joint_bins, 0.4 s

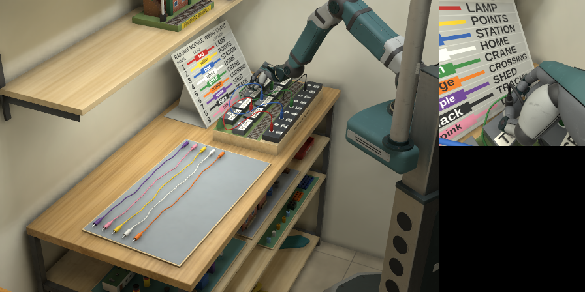R joints -7 56 96 -28 52, 742 116 904, 40 53 -75, 84 -54 7, 1, tips 18 34 107, 19 56 108, 7 45 63. Torso joints 697. Base. Camera -1200 1541 2102, 71 -47 -52, -55 -84 0

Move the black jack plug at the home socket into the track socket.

128 129 127 128 128 1 128 128 128 128 128 128 128 128 128 128 128 128 128
